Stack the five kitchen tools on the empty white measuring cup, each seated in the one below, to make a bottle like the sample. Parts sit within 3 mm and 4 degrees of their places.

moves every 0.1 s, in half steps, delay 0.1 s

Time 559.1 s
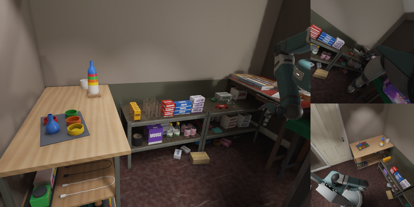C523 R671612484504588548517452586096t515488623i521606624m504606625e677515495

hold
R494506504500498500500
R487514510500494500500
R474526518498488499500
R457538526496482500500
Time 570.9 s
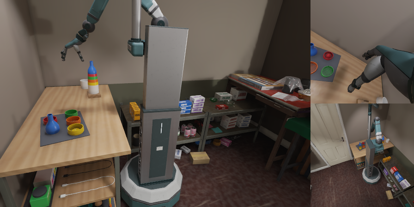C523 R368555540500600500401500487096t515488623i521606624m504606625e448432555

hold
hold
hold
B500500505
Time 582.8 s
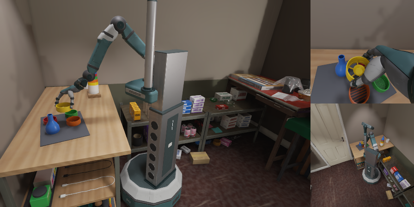C523 R366616494490586451402501520082t515499624i521595626m504596625e445499536

R434470579500518500500
R435472584499518502500
R438474587501518503500
R442476587502516501500
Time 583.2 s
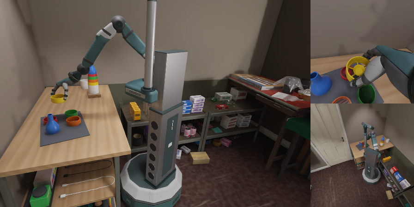C523 R349609513483586453406500535082t515499624i521595626m504596625e443498545

R445478590500516500500
R448478594500518500500
R450480594500518500500
R454482596500516500500
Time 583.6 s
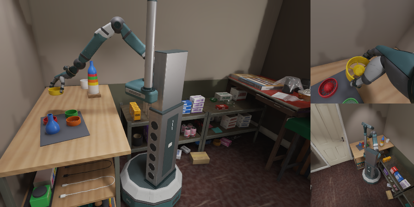C523 R338604530478587455411500545082t515499624i521595626m504596625e441499551

R457482597502516501500
R460482601502516501500
R464484602500516500500
R466486603499516502500
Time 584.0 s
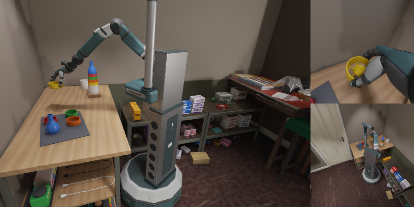C523 R328600550473587459417500556082t515499624i521595626m504596625e438502558

R470486604499516502500
R474488604500516500500
R478488605500516500500
R482490607502516501500
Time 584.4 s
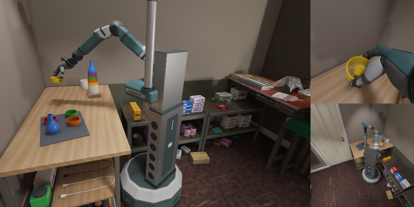C523 R320597575467587463426501567082t515499624i521595626m504596625e435506568

R486490606502516501500
R490494608500516500500
R492494608501516503500
R496496608502516501500
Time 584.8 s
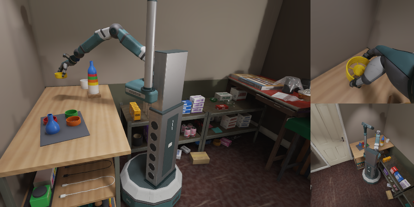C523 R317595595463587466433501574082t515499624i521595626m504596625e433509574

R501498608500514500500
R503500607500516500500
R508502606500516500500
R511502608502514501500
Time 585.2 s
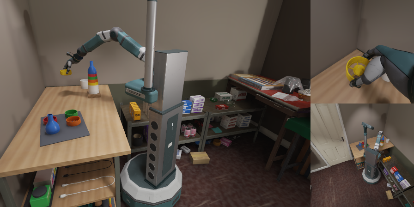C523 R316595618460587471442501582082t515499624i521595626m504596625e432515583

R516506607502514501500
R518510606502516501500
R521516605499516502500
R526520603500514500500
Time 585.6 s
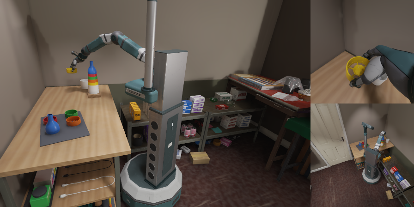C523 R319596642457587476452500587082t515499624i521595626m504596625e432522592

R530526600502514501500
R531532596502514501500
R534546589500512500500
R533556580500512500500
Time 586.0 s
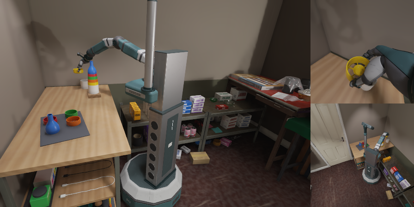C523 R325602663454587480461500592082t515499624i521595626m504596625e433531602

R527560558502510501500i498490501m501493500
R518558535
R510542517
R505526509500502500500
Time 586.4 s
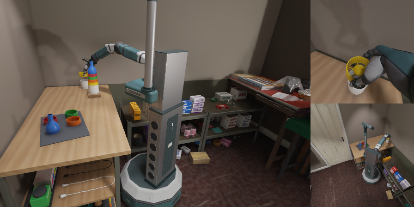C523 R330615676453587483467500594082t515499624i520595626m504596625e433541608

R503512503
hold
hold
hold
R500500500
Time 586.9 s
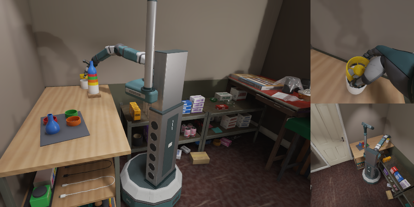C523 R331619677453587484468500595082t515499624i520595626m504596625e433544609

R500506500
R503514499
R503520497
R503522497
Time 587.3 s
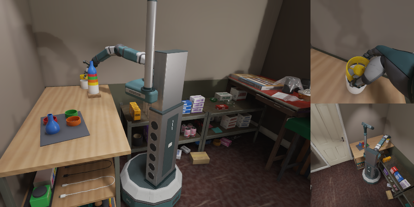C523 R331621677453587484468500595082t515499624i520595626m504596625e433544609

R503520499
R500516500
R500512500
R500508500
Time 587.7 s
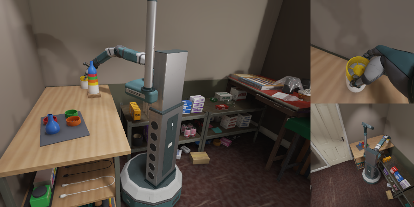C523 R331625677453587484468500595082t515499624i520595626m504596625e433546609

R500508500
R500508500
hold
hold
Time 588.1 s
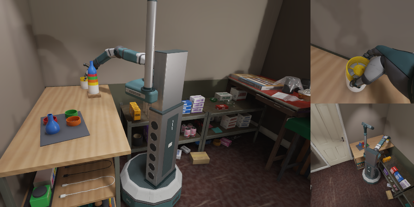C523 R331626677453587484468500595082t515499624i520595626m504596625e432548609

R500502500t500513501i500492501m500494500
Rt500504500i500497500m500498500
Rt500499500i500501500m500501500
Rt500497500i499503500m500503500
Rt500495500i499504500m500505500
Rt500491499i500509499m500510500
Rt500493499i501506499m500507500
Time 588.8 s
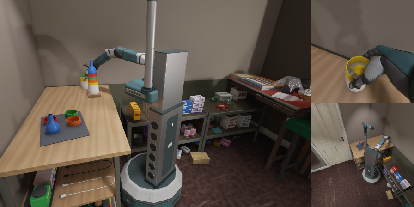C523 R331627677453587484468500595094t515492624i520601625m504601625e432548609

R500498500i501504499
hold
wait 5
R500496500
R500484500
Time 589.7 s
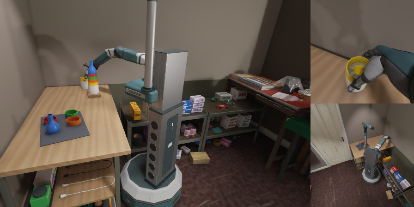C523 R331626677453587484468500595096t515488623i521605624m504605625e432548609

R499470497
R497448492500498500500
R494430483
R487418467500496500500
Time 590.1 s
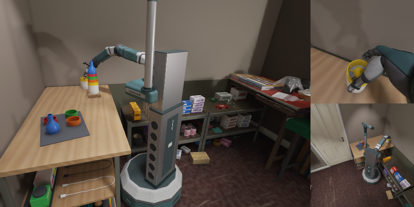C523 R330618676453587484467500594096t515488623i521605624m504605625e433540607

R481416450500492500500
R478426431500490500500
R476440418500488500500
R476454409500486500500
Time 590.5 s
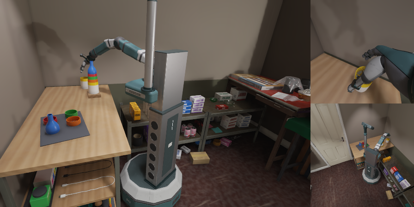C523 R327601663453586481462500592096t515488623i521605624m504605625e434526600

R476466402498486499500
R478476397498486499500
R483482395500486500500
R489488392500484500500
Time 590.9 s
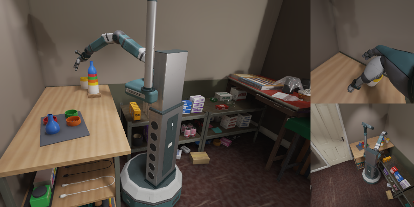C523 R322594642456586476452500588096t515488623i521605624m504605625e435516591

R491494391499484497500
R494500390498484499500
R498504392500486500500
R502506391500484500500
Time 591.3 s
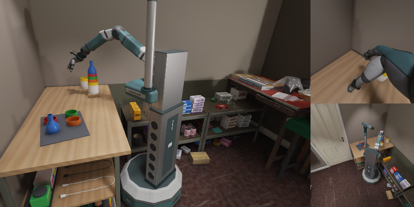C523 R321593618459587472443500582096t515488623i521605624m504605625e436509581

R505508390498484499500
R510512392498484499500
R514514394500484500500
R518516395500484500500
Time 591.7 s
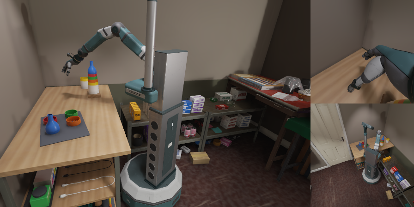C523 R323595598462587467434500576096t515488623i521605624m504605625e437505575

R520518394498484499500
R524520395498484499500
R528520397498484499500
R531522398500484500500
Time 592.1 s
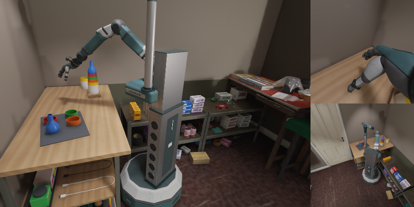C523 R328599575466587463426500567096t515488623i521605624m504605625e438502567

R535524400500484500500
R539526401498484499500
R541526402498484499500
R544526404500482500500
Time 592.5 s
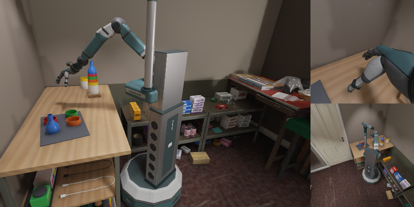C523 R336604554471586459418500558096t515488623i521605624m504605625e440499559

R547528407500482500500
R551530408499484497500
R555532410499484497500
R558534413500482500500
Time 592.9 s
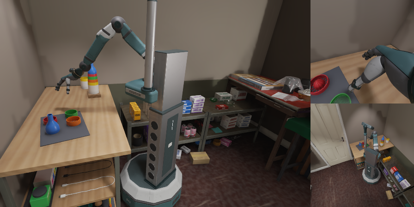C523 R348611532477587455411500546096t515488623i521605624m504605625e442498550

R559534416500482500500
R562536419500482500500
R564538420500482500500
R565540422498482499500
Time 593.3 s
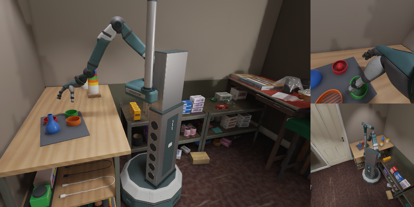C523 R359618516482587453406500535096t515488623i521605624m504605625e442499544

R565540427498484499500
R556540438498486499500
R544538453500488500500
R527528470500492500500
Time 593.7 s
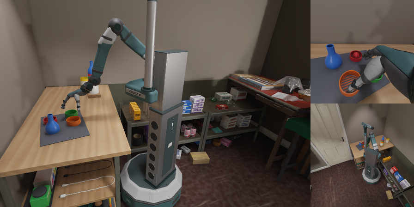C523 R373627502488587451403500523096t515488623i521605624m504605625e441502536

R513520484
R506510491
hold
R501500498500500500500
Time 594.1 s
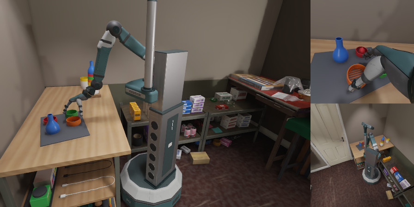C523 R377632497490587451402500519096t515488623i521605624m504605625e439505533

hold
hold
hold
R499512502t500504501i500497501
R499526502m500496500
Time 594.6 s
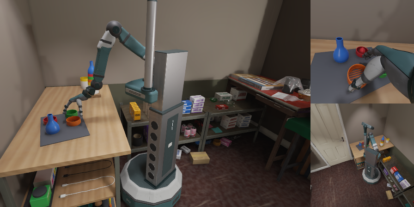C523 R377632497490586451402500519096t515488623i521605624m504605625e439505533

R500542500t500503501
R500548500m500497500
R500538500
R500522500
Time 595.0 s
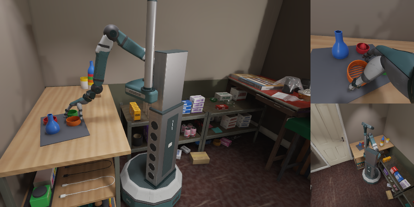C523 R377640497491587451402500519096t515491624i521602625m504602625e435512531

R501510503
hold
hold
R500500500
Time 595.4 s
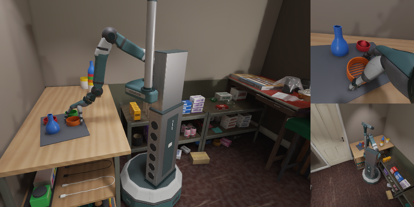C523 R377643497490586451402500519095t515492624i521602625m504602625e433515530

Rt500505500i500494500m500495500
hold
Rm500495500
Rt500504500i500496500m500495500
Rt500505500i500495500m500495500
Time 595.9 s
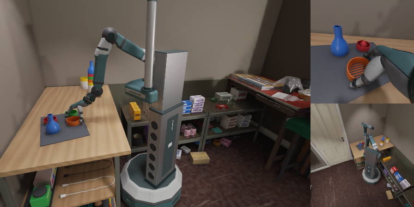C523 R377643497490587451402500519084t515497624i521595625m504596625e433515530

Ri500495500m500495500
Rt499500500i500501500m500495500
Rt500506501i500497501m500499500
Rt500513501i500493501m500497500
Rt501519501i500489501m500496500
R500498500m500495500
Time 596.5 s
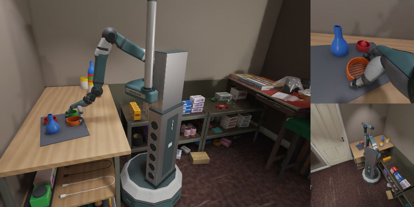C523 R377643497490587451402500519079t515500625i521592626m504593625e433515530

R499486502i500489500m500494500
R498472506
R491454518500504500500
R479440532500508500500
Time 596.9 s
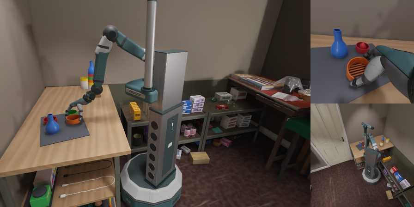C523 R376639498490587451402500520078t516500625i521592625m504593625e434512531

R466436549500512500500
R457436560500514500500
R450438566500516500500
R448444572500516500500
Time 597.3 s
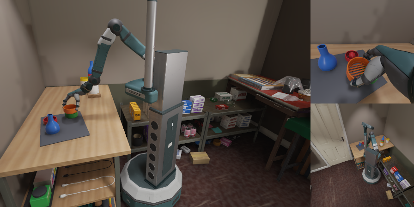C523 R368625509485586452404500529078t516500625i521592625m504593625e440503539

R447450576500518500500
R445452579500518500500
R446456582500516500500
R447458585502516501500
